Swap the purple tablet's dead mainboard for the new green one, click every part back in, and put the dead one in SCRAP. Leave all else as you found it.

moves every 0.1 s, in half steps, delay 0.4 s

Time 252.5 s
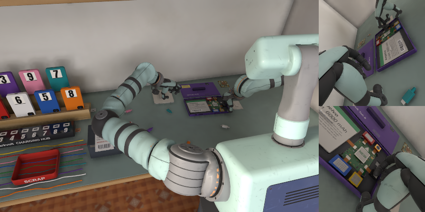C539 R586667457501600490485510598021t513516590i514562589m506537562e660596431 L520650458516598509414518453019t514483590i514438591m506463562e464620379

R502474501500496500500t500505498i500496498m500500497
R508480515502486501500t501509497i501492497
R514490531501476502500t500499501i500500502m500500502
R519496543501468502500t500497502i500502502
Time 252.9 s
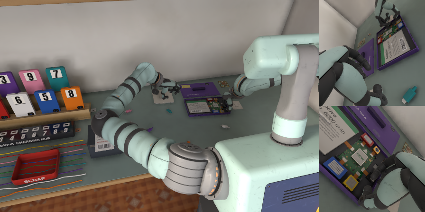C539 R586665456502599488484512598011t514523590i515556591m506537562e660594431 L520650458516598508414518453019t514483590i514438591m506463562e464619379

R522498548503464503500t500499501i500499501m500500501
R521498550503462503500t500499501i500498501m500500501
R519498549503462503500t500502499i500498499
R521498550505462504500t500501500i500500501
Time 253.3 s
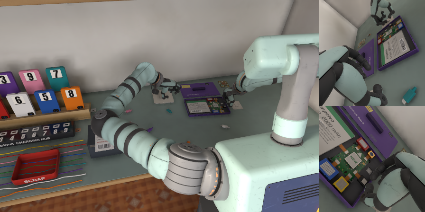C539 R588662461503599489472511595004t515528589i515552590m506537561e665596429 L520650458516598509414518453019t514483590i514438591m506463562e464619379

R521498550505462504500t500501500
R521498550503462503500
R521498550503462503500
R519498549505462504500
